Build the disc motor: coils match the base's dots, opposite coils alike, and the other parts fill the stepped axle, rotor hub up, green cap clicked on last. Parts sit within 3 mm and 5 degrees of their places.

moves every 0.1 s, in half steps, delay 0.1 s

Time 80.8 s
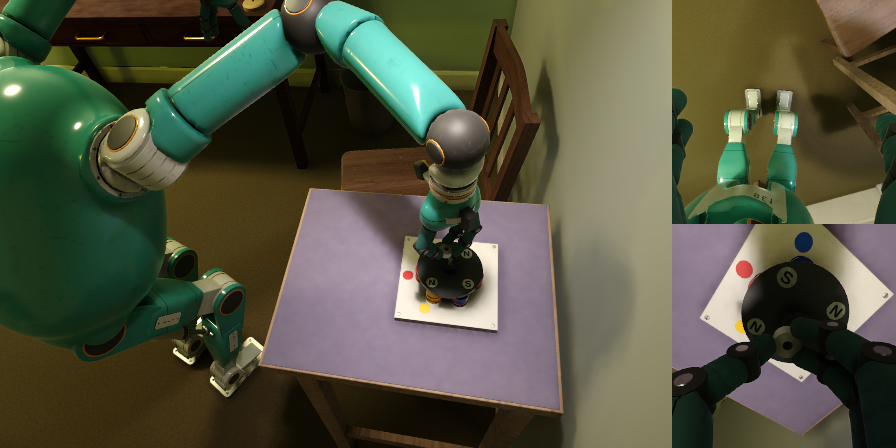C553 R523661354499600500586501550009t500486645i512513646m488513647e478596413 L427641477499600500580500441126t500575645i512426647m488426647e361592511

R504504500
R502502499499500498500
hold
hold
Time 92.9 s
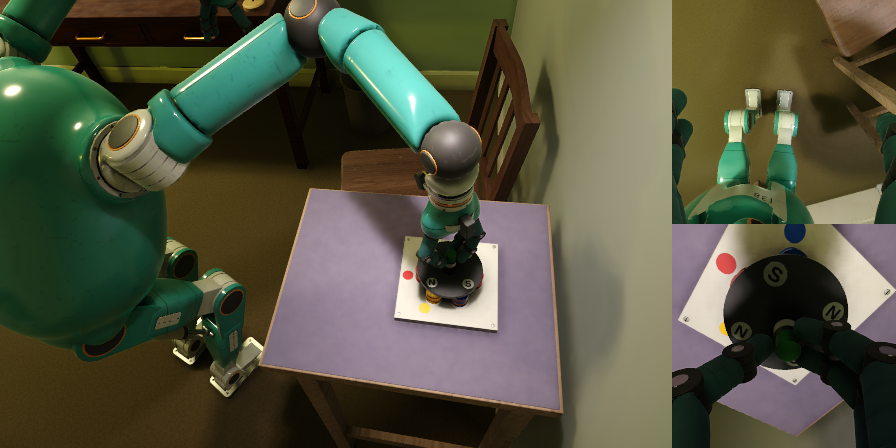C553 R524667354505600497587497550015t500484645i512515646m488515646e478599416 L427640477499600500580501441126t500575645i512426647m488426647e361592511

R494468496502500504500
R488472494504500505500t500498501i500502501
R487484491505500506500
R488496493503500507500
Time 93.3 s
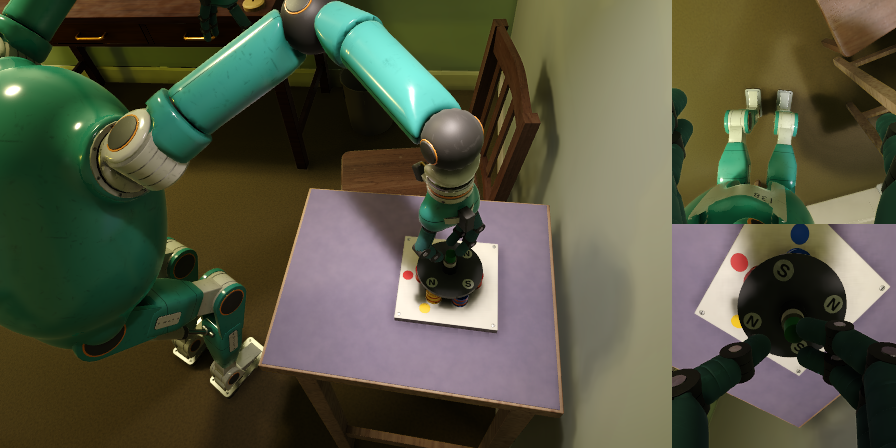C553 R522661353503600499587498550018t500482645i512517646m488517646e477597415 L427640477499600500580501441126t500575645i512426647m488426647e361592511

R496504495502500504500m500501500
R499506498
hold
hold
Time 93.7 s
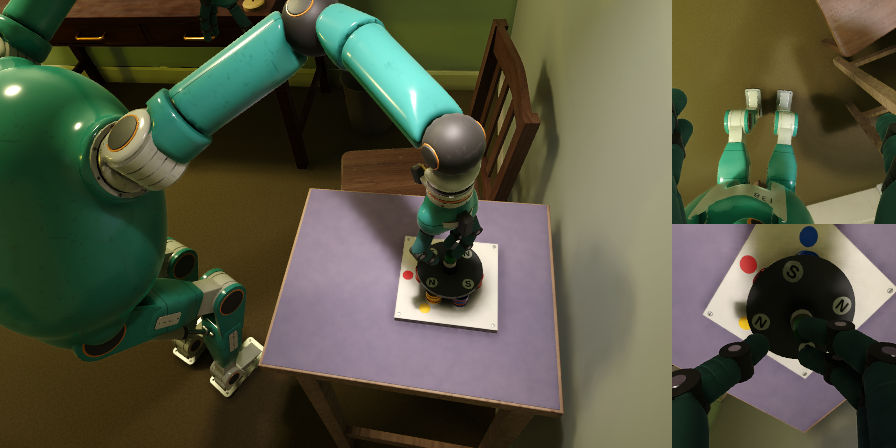C553 R521661352500600500587500550019t500481646i512518647m488517646e478597413 L427640477499600500580501441126t500575645i512426647m488426647e361592511

hold
R500502500
R498506501501500502500
R499508503
R501510502
R500512500
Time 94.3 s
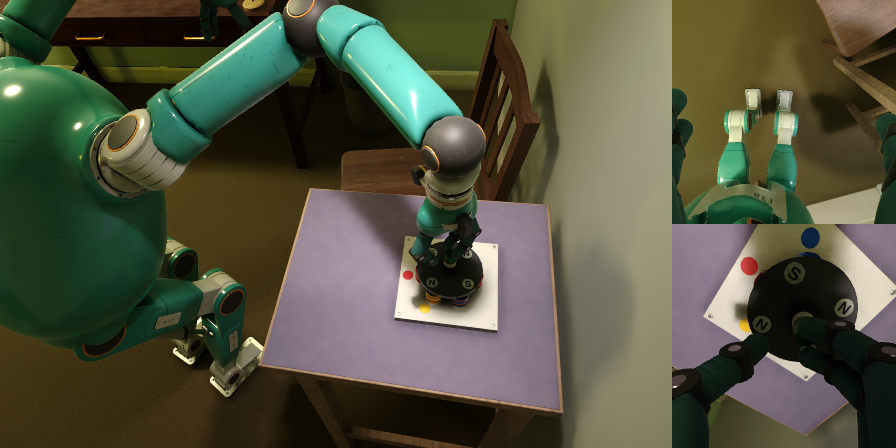C553 R521662352500600500587500550019t500481646i512517647m488517646e478597413 L426640477499600500580501441126t500575645i512426647m488426647e361592511

R500514500m500501501
R500516500
R500520500i500502501m500502502
R497522499
